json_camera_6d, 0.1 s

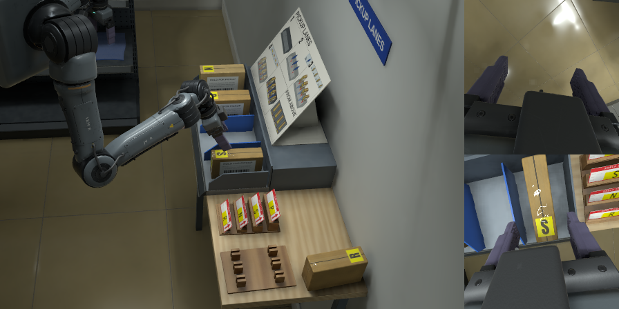R -24 -52 1753, 39 60 69, 13 71 -69, 71. L -499 -461 2165, -7 70 71, 75 51 -43, 94. Base. Camera 1397, 7 -70 -71
{"right": {"position": [-0.024, -0.052, 1.753], "rotation": [0.910, -0.366, -0.198, 0.134, 0.709, -0.692], "gripper": 0.071}, "left": {"position": [-0.499, -0.461, 2.165], "rotation": [0.661, -0.500, 0.559, 0.747, 0.506, -0.431], "gripper": 0.094}, "base": [0.000, 0.000, 0.000]}

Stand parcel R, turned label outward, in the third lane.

{"right": {"position": [-0.024, -0.052, 1.753], "rotation": [0.910, -0.365, -0.198, 0.134, 0.708, -0.693], "gripper": 0.071}, "left": {"position": [-0.499, -0.461, 2.165], "rotation": [0.661, -0.500, 0.559, 0.747, 0.506, -0.431], "gripper": 0.094}, "base": [-0.005, -0.008, 0.001]}
